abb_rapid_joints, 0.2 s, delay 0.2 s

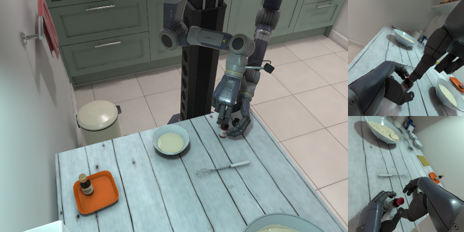R joints 45 -5 -75 102 -41 -89 72, 391 -128 110, 1 0 -100, 71 -71 0, 42, tips 15 18 124, 24 75 125, 6 75 125, -10 40 66, -21 39 60. L joints -9 -5 -32 67 5 8 66, 391 -125 48, 16 -89 -42, -98 -17 0, 43, tips 15 -18 125, 24 -76 126, 6 -76 125, -10 -40 66, -21 -39 60. Torso joints 680. Camera 946 -524 786, -65 23 -72, 33 94 0
T_ROB_R: MoveAbsJ [44.8,-5.4,-75.4,102.0,-41.0,-89.0,71.7], vmax, fine, tool0;
T_ROB_R: g_MoveTo 42.2;
T_ROB_R: Set_thumb [14.6,18.1,124.0];
T_ROB_R: Set_index [23.6,75.1,125.2];
T_ROB_R: Set_middle [6.0,75.5,124.8];
T_ROB_R: Set_ring [-9.6,40.0,65.9];
T_ROB_R: Set_little [-20.7,39.0,59.6];
T_ROB_L: MoveAbsJ [-8.6,-5.3,-31.5,67.1,5.3,7.6,66.4], vmax, fine, tool0;
T_ROB_L: g_MoveTo 43.3;
T_ROB_L: Set_thumb [15.2,-17.8,124.5];
T_ROB_L: Set_index [23.6,-76.2,125.5];
T_ROB_L: Set_middle [6.1,-76.0,125.3];
T_ROB_L: Set_ring [-9.9,-40.1,66.1];
T_ROB_L: Set_little [-21.4,-39.1,59.8];
Set_torso [680.1];

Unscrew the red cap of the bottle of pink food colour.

T_ROB_R: MoveAbsJ [44.1,-7.3,-72.9,99.7,-42.4,-85.5,72.1], vmax, fine, tool0;
T_ROB_R: g_MoveTo 28.0;
T_ROB_R: Set_thumb [15.3,25.5,123.4];
T_ROB_R: Set_index [23.6,70.5,125.1];
T_ROB_R: Set_middle [6.0,71.5,124.7];
T_ROB_R: Set_ring [-9.7,40.0,65.7];
T_ROB_R: Set_little [-20.5,39.1,59.7];
T_ROB_L: g_MoveTo 22.9;
T_ROB_L: Set_thumb [15.7,-32.0,122.8];
T_ROB_L: Set_index [23.6,-65.6,125.6];
T_ROB_L: Set_middle [6.1,-66.0,124.2];
T_ROB_L: Set_ring [-10.7,-40.1,66.1];
T_ROB_L: Set_little [-20.8,-39.1,60.1];
